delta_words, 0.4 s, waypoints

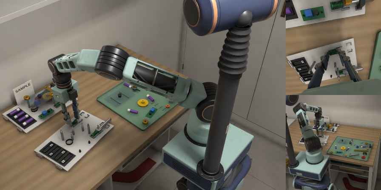R -310 1019 1060, 6 100 -4, 56 0 83, 38. Base. Camera 1068, 0 64 77, 100 0 0

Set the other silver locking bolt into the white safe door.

R right 73 up 41 away 30 tipaway 1 cw 12 B500500500
